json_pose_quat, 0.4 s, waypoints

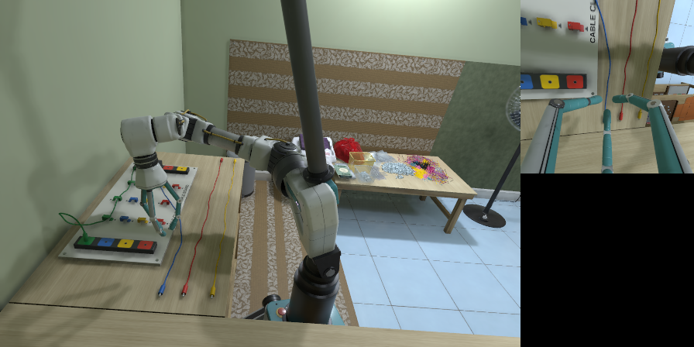R 514 -32 118, -16 13 -98, -73 65 21, 24, tips 0 -18 199, 16 9 199, -16 9 199. Base. Camera 466 718 732, -25 -83 -49, -97 24 8
{"arm": {"position": [0.514, -0.032, 0.118], "rotation": [0.047, 0.405, -0.908, -0.093], "gripper": 0.024, "thumb": [0.000, -0.018, 0.199], "index": [0.016, 0.009, 0.199], "middle": [-0.016, 0.009, 0.199]}, "base": [0.000, 0.000, 0.000]}

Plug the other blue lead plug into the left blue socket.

{"arm": {"position": [0.505, 0.037, 0.065], "rotation": [-0.004, 0.534, -0.846, 0.001], "gripper": 0.023, "thumb": [0.000, -0.018, 0.200]}}
